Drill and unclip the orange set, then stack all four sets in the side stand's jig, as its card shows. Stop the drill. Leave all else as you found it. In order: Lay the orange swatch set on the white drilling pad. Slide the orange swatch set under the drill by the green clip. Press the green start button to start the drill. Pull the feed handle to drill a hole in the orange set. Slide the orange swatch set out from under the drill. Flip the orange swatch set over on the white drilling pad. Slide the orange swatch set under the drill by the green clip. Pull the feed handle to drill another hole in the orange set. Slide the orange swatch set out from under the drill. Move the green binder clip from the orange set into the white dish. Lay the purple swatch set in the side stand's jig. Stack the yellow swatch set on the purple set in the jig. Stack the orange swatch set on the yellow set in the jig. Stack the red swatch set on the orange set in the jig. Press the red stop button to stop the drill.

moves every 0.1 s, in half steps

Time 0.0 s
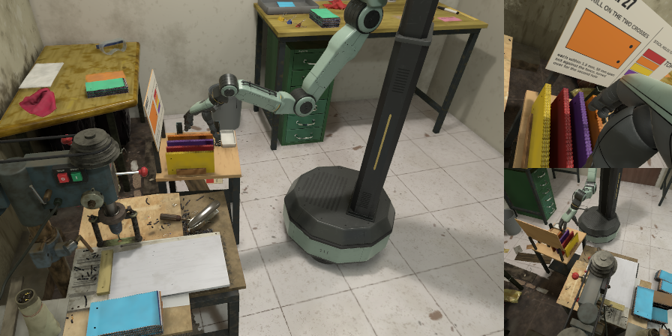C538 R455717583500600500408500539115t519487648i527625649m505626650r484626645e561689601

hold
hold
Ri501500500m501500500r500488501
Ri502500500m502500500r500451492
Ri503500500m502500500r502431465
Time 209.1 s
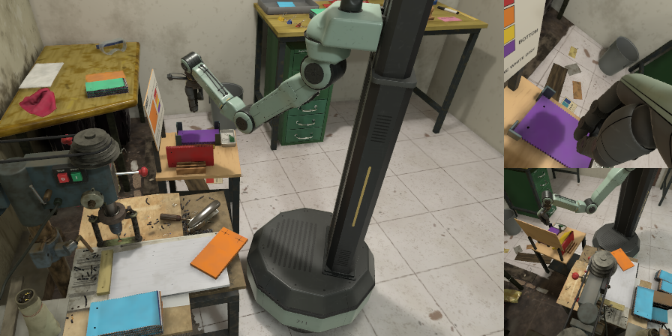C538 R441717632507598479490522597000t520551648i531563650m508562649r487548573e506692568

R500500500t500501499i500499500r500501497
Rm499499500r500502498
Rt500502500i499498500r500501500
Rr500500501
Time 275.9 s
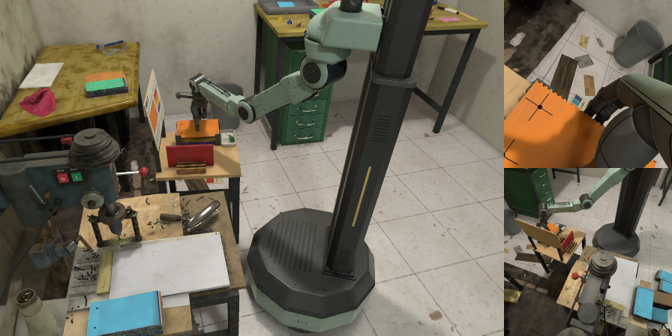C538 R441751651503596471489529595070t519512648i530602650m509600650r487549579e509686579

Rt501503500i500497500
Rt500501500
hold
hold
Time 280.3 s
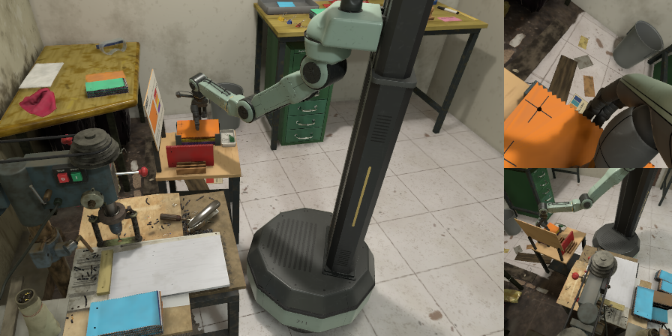C538 R441751651503596471489529595067t519513648i530599650m509600650r487549579e508686579

R502456503m500501500
R503474500
R502502496t500499500
R500510497
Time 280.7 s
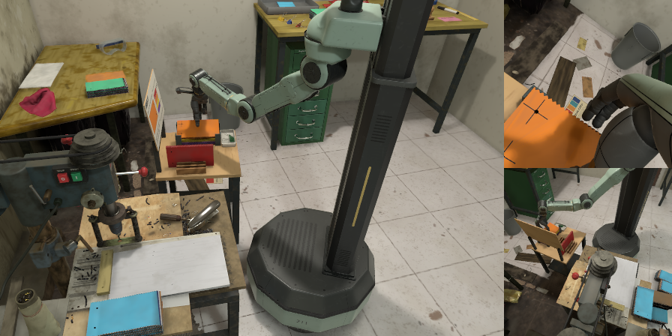C538 R442746651503596471489529595069t519512648i530600650m509600650r487549579e509686579

hold
hold
hold
hold
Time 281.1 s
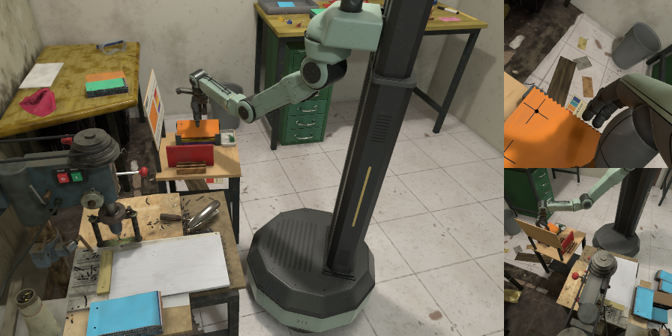C538 R442747651503596471489529595069t519512648i531600650m509600650r487549579e509686579

hold
hold
R501498492
R502498483
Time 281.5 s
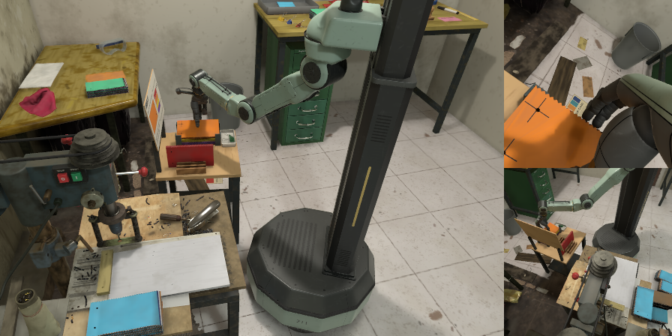C538 R442746650503596471489529595069t519512648i531600650m509600650r487549579e509687578

R502500483
R502502486
R501512492
R499518498
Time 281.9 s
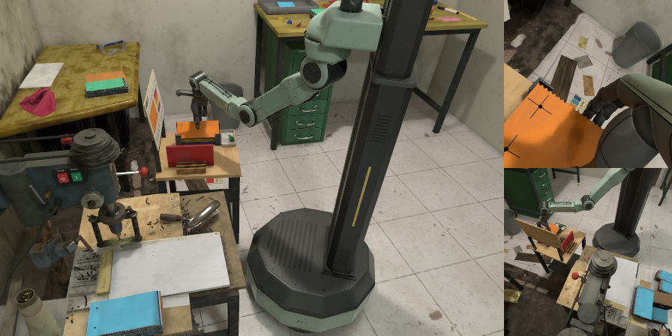C538 R442748648503596471489529595071t519512648i531601650m509602650r487549579e510689576

R500522500m499499499
R500522500
R498516501
R498510504
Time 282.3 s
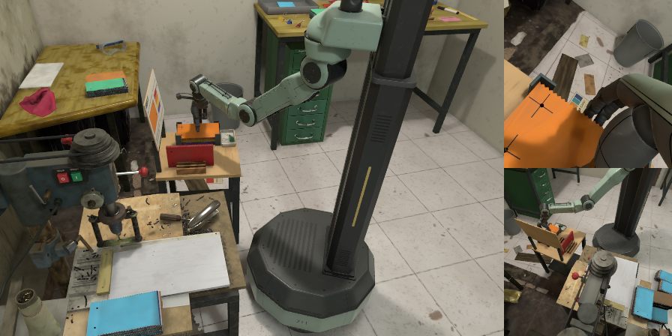C538 R442752648503596471489529595070t519512648i530601650m508600649r487549579e510689577

R499506508
R499504511m500501501
R499498511
R499488511m501500501
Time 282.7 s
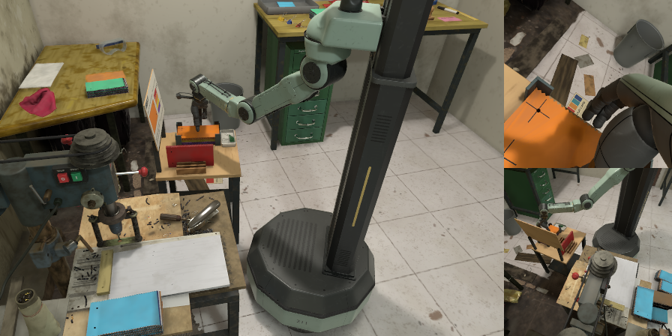C538 R441752651503596471489529595070t519512648i530601650m508601650r487549579e509687578

hold
R500496503
hold
hold
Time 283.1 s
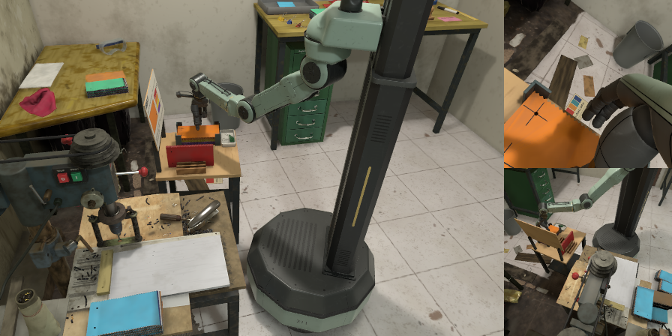C538 R441751651503596471489529595070t519512648i530601650m509600650r487549579e509686579

hold
hold
hold
hold
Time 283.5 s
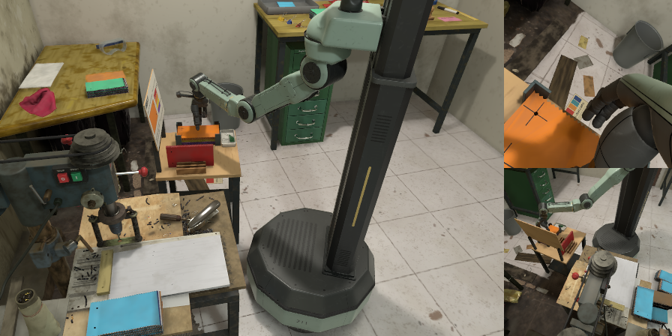C538 R441751651503596471489529595070t519512648i530601650m509600650r487549579e509686579

hold
hold
hold
hold
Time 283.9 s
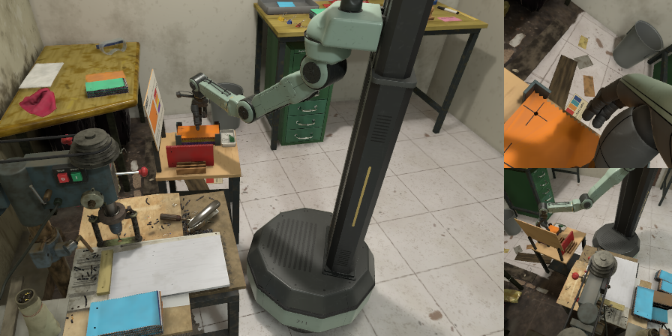C538 R441751651503596471489529595070t519512648i530601650m509600650r487549579e509686579

hold
hold
hold
hold
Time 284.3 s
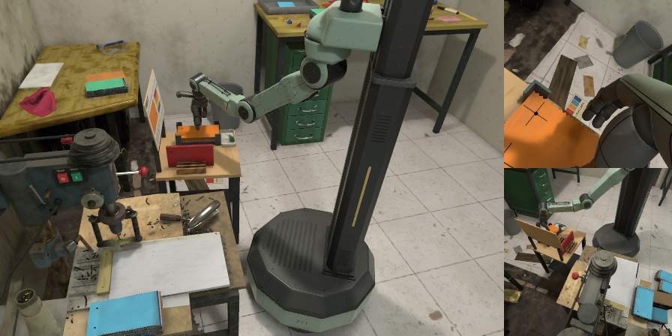C538 R441751651503596471489529595070t519512648i530601650m509600650r487549579e509686579

hold
hold
hold
hold
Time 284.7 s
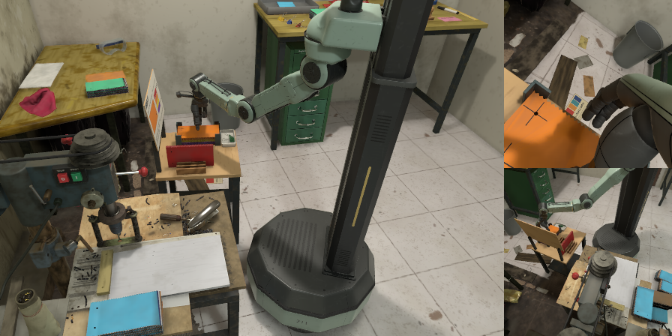C538 R441751651503596471489529595070t519512648i530601650m509600650r487549579e509686579

hold
hold
hold
hold
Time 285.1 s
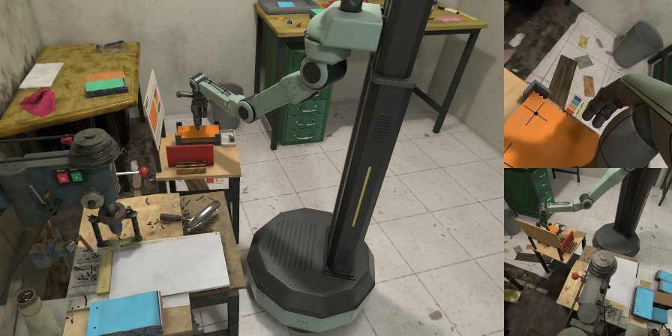C538 R441751651503596471489529595070t519512648i530601650m509600650r487549579e509686579

hold
hold
hold
hold
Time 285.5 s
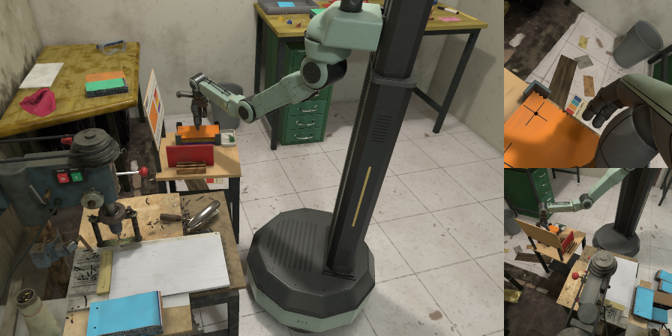C538 R441751651503596471489529595070t519512648i530601650m509600650r487549579e509686579

hold
hold
hold
hold
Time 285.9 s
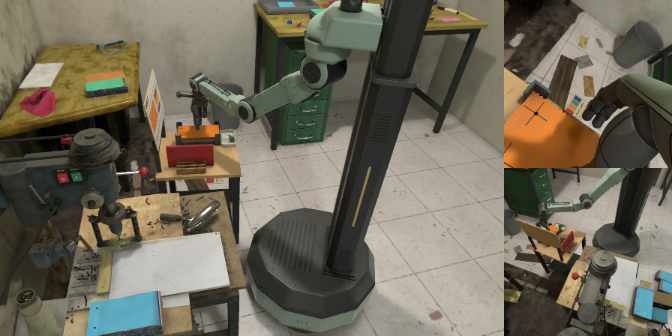C538 R441751651503596471489529595070t519512648i530601650m509600650r487549579e509686579

hold
hold
hold
hold
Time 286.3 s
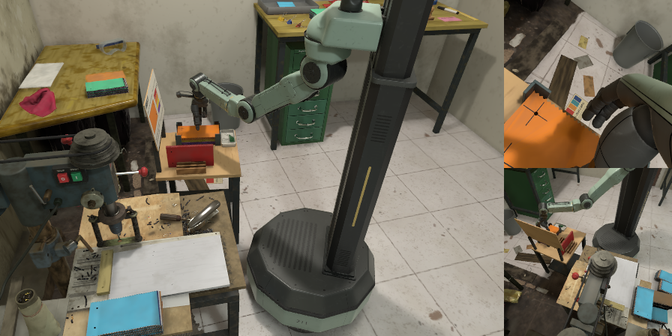C538 R441751651503596471489529595070t519512648i530601650m509600650r487549579e509686579

hold
hold
hold
hold
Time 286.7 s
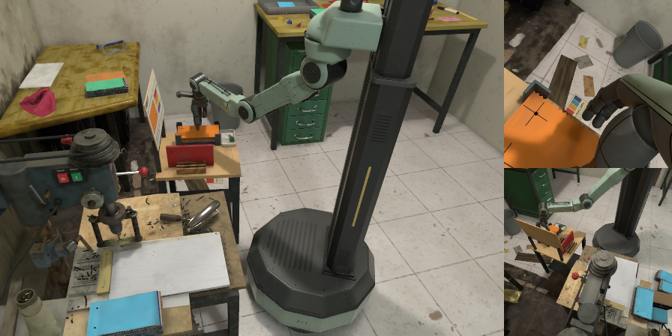C538 R441751651503596471489529595070t519512648i530601650m509600650r487549579e509686579

hold
R500476500t500503500i500497500m500497500
R500452497t500507500i500494500m500493500
R502444476504500502500t500510500i500491500m500491499
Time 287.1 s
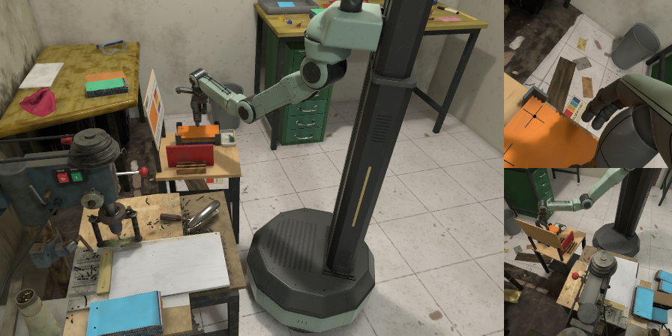C538 R441744651503596472489528595060t519516648i530596650m508595650r487549580e509686579

R504448454507500502500t500511500i500490500m500490499
R506454439508502504500t500510500i500489500m500489500
R507460428507502505500t500509500i500489500m500489500
R508468420508502507500t500508500i500495500m500496500
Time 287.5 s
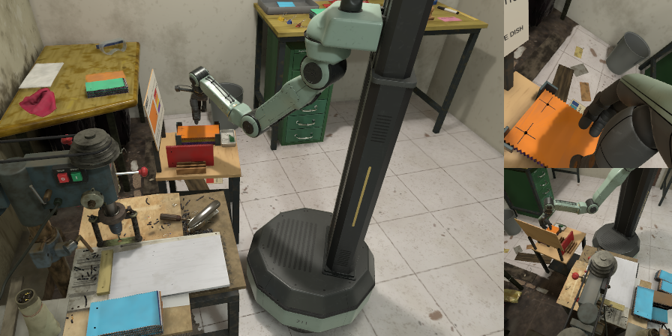C538 R442734637498598478489521597034t519529649i530582650m508582650r487549580e513696569

R510470409509502508500t500502500i500495500m500496500
R512468399507502509500t500503500
R513468393507500509500t500502499
R513470391506500511500t500499500
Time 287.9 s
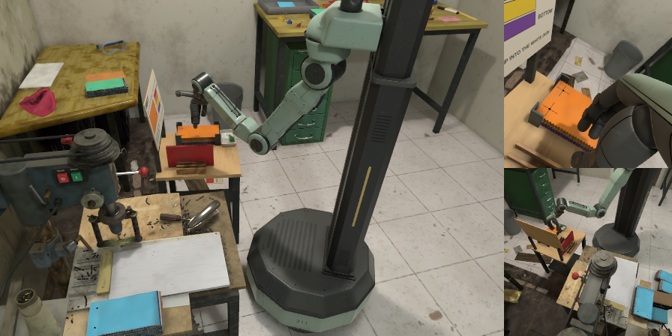C538 R444727615490599486489513599028t520532648i530579650m508579650r487549580e521707554

R513470391507500512500t500499500
R515470389507500512500t500505499i500497499m500497499r500500499
R514472398504500512500t500499500i501500500m499500500
R512476412504500512500t500499500i500501500r500500501
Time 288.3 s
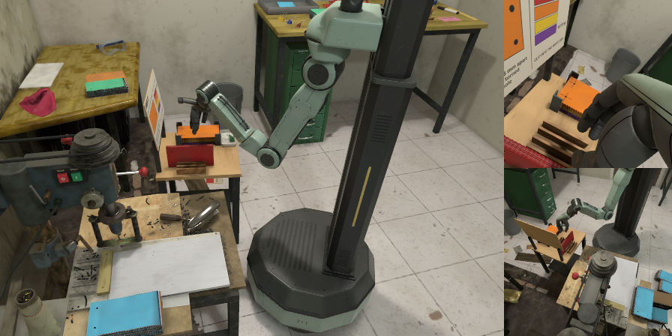C538 R447720592480598492488505599026t519533648i531578650m508578649r487549579e529713541

R510482431503500508500t500499501m500501501r500500501
R506488452501500504500
R503494475500500503500
R501498492t500501500
